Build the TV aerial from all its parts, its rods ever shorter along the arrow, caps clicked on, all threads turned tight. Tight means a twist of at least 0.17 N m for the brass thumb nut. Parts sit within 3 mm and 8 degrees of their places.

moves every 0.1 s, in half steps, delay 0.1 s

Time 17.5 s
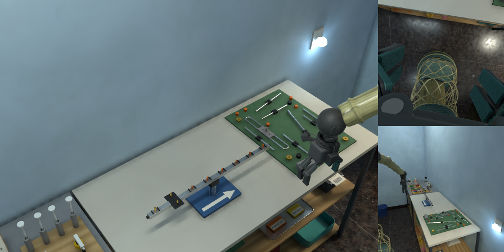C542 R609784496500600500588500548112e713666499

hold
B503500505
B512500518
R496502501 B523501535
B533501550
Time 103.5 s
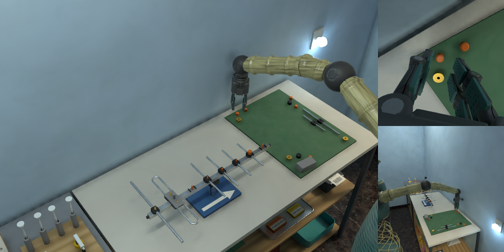C542 R558845663500600499599500488036e641748585

hold
hold
hold
R498516499500500500494
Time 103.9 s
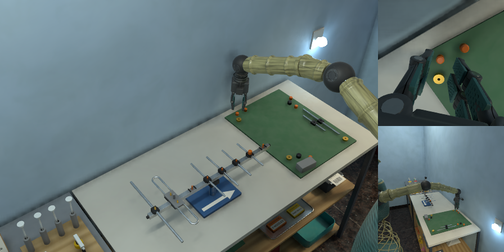C542 R558845663500600500599500488036e641747585

R498530499
R497538497
R498534499
R501530498
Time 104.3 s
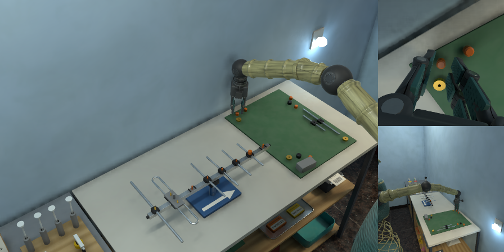C542 R558853663500600499599500488030e639752585

R501526498
R500514500
hold
hold
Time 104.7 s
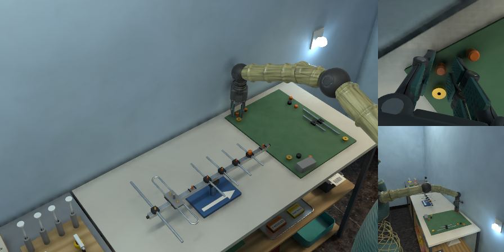C542 R558856663500600500599500488030e638754585

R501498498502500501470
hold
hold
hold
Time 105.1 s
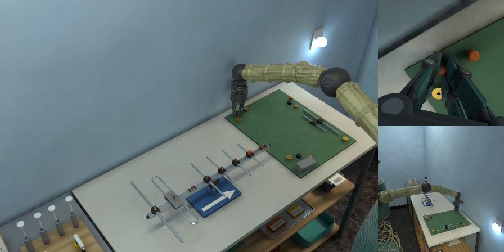C542 R558856663499600500599501488012e639753585

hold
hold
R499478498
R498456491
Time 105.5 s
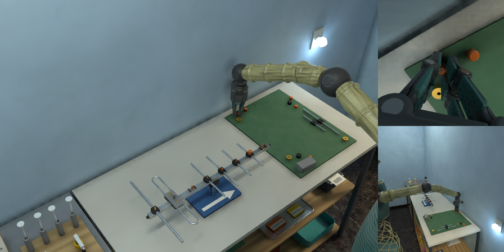C542 R558855663500600500599501488012e639752585

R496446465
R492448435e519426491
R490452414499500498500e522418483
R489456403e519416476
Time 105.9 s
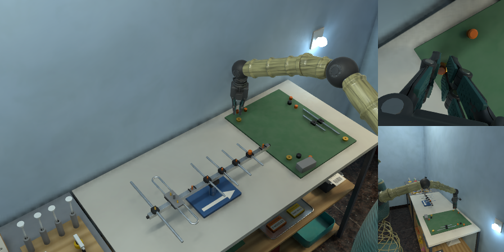C542 R557844651500600501599500488013e643736582

R488460399e517418472
R488460399e513424470
R488458399e510428467
R488458399e508432465
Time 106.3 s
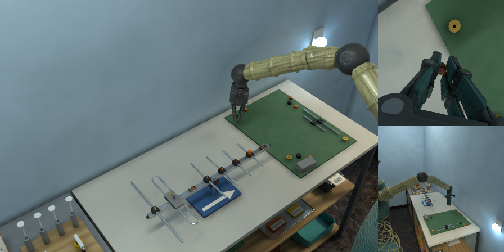C542 R555835629500600501599500488012e646719576

R488460399e505436462
R488460399e503440461
R486460398e502442459
R486460398e500444458
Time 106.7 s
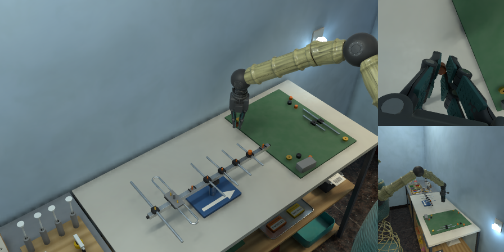C542 R552826607500600500599500487012e647705567

R486462398e500446456
R486464398e496452455
R489466397e497454453
R489470397e495456453
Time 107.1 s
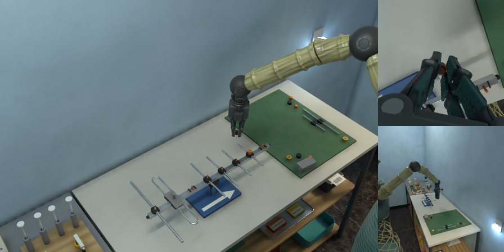C542 R550819584500600500599500487012e646693556

R487474396e491458452
R487478400e489464453
R492486421500500500500e492474464
R493494444e494484477
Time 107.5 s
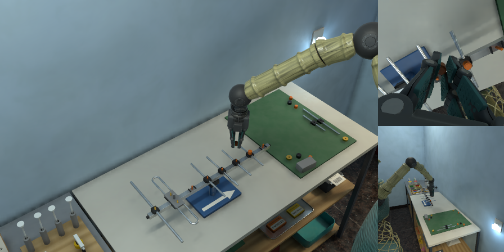C542 R548814563500600501599500487012e644685546

R495498474e496494491
Re501500498
R500500500
hold
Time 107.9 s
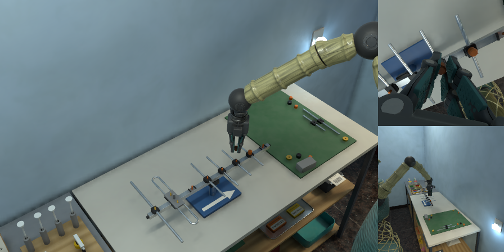C542 R547814560500600500599500487012e643684545

R501502498
R501512490
R503524482
R504532480498500499500
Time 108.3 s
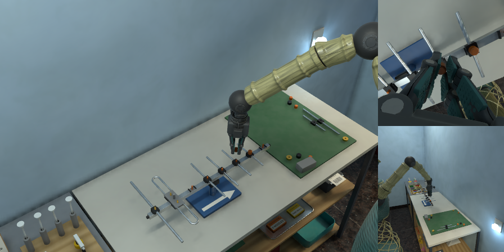C542 R548817558500600500599500487012e642685544

R504534480
R502530486
R500522494
R501514498
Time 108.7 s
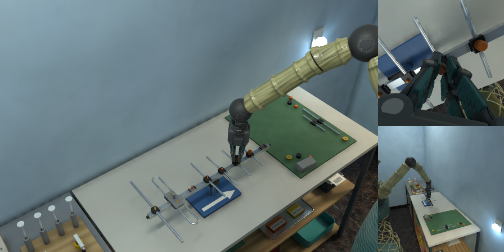C542 R548823555500600499599499487012e639686544

R500514500
R500522500
R498528499
R500522500
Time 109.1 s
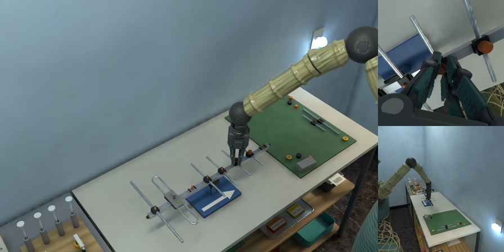C542 R548826555500600500599500487012e637688544

R500520500
R500508500e502506507
R500498500e507500506
R500496500
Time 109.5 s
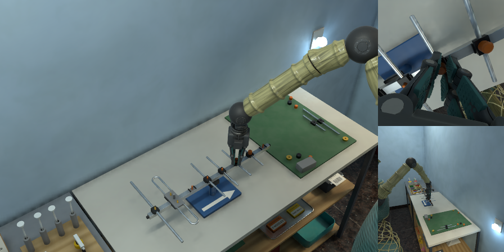C542 R548826555501600499599499488012e637688544

hold
hold
R500496500500500500518
hold
R500496500
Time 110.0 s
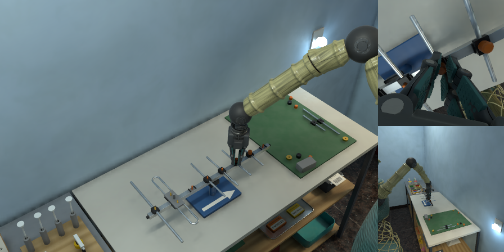C542 R548826555500600499599500487022e638687544

hold
R500488500
R500466500
R502448513500500500506
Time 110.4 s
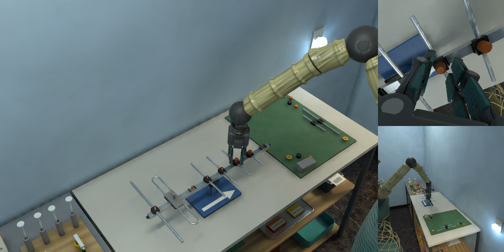C542 R548823555500600499599500487030e639686544

R509444540e537490515
R515464571e539504532
R518496595e529522544
R519516606e520534552
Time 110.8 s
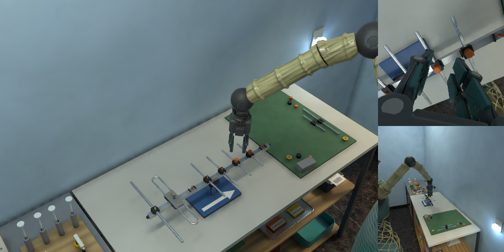C542 R550814566500600499599500487036e647687550

R519524606e516538551
R520526604e513540548
R520528604e511542547
R520530604e512544545
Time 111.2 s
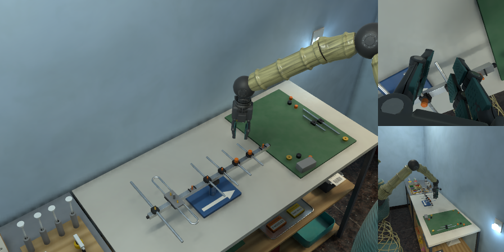C542 R554819590500600499599499488036e650696561

R520532602e510548545
R518532601e509550542
R518532601e505550541
R518534603e503556540
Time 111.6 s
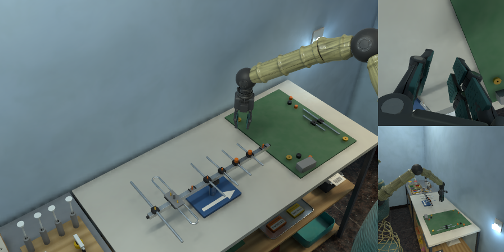C542 R559826613500600499599499488036e652707571

R518534603e501558538
R520534602e502560536
R518532601e499562533
R518532601e495566530
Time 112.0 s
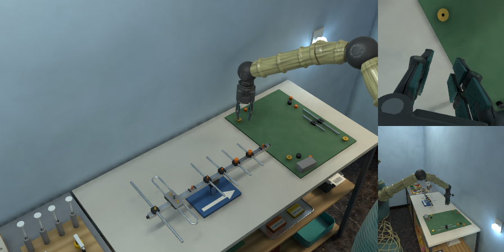C542 R563834636500600499599499488036e652721580

R518532601e494572529
R519532599
R519532599
R514528587504500501500
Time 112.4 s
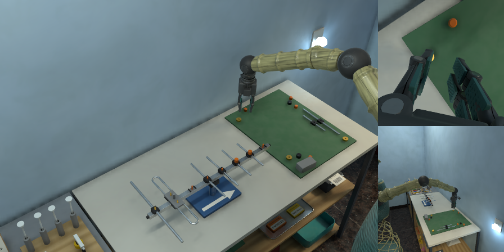C542 R567841659501600499599499488036e649739586

R509520563
R504510535
R500502513
hold
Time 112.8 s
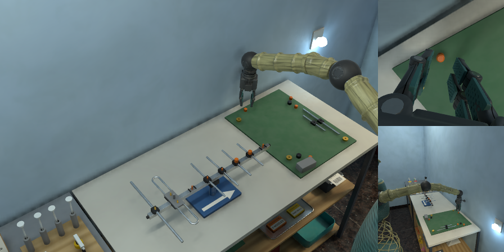C542 R569845671500600500599500488036e647748587

hold
hold
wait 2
R499496498
hold
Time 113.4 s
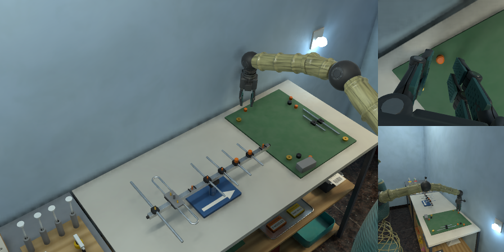C542 R569845671500600500599500488036e647747587

R498498499
hold
hold
R499514498500500500494
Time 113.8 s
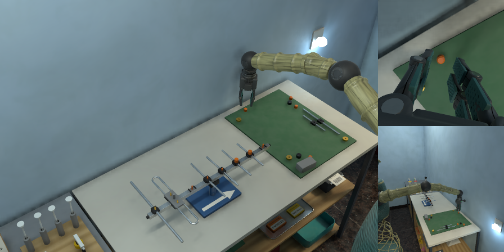C542 R569845671500600500599500488036e646748587

R499530498
R500538500
R500536500
R500530500
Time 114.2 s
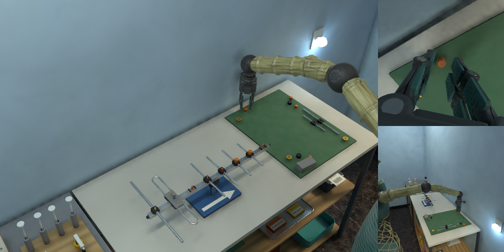C542 R569852671500600500599500488030e645752588

R499524498
R499514498
hold
hold
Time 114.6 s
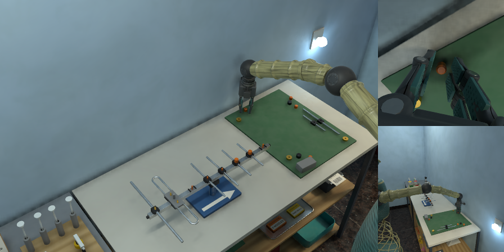C542 R569856671500600500599500488030e644754588

R500496500500500500470
hold
hold
hold
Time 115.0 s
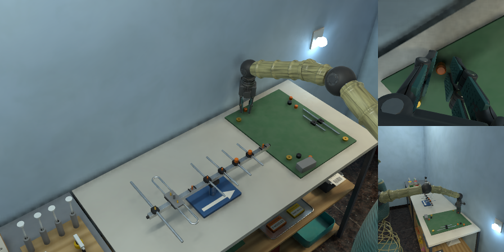C542 R569856671500600500599500488013e644754588

hold
hold
R499478498
R496458491e513472500
